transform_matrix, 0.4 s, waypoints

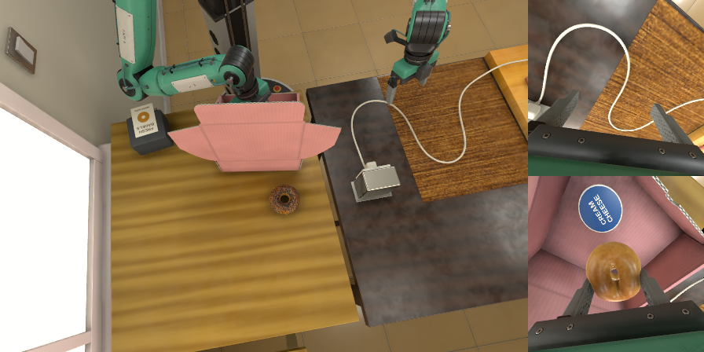R 397 -208 1014, 26 6 -96, -20 98 1, 66. L 585 205 1023, 22 3 -98, 10 99 6, 110. Base. Camera 778 -418 1782, -28 14 -95, 58 81 -5
right matrix: -0.943 -0.205 0.264 0.397 -0.195 0.979 0.061 -0.208 -0.271 0.006 -0.963 1.014; gripper: 0.066
left matrix: -0.970 0.103 0.219 0.585 0.113 0.993 0.033 0.205 -0.214 0.056 -0.975 1.023; gripper: 0.110
base: 0.000 0.000 0.000

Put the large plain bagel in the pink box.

right matrix: -0.944 -0.202 0.261 0.391 -0.192 0.979 0.063 -0.184 -0.268 0.009 -0.963 0.986
left matrix: -0.972 0.102 0.211 0.586 0.110 0.993 0.031 0.205 -0.206 0.053 -0.977 1.023
base: 0.001 0.000 0.001
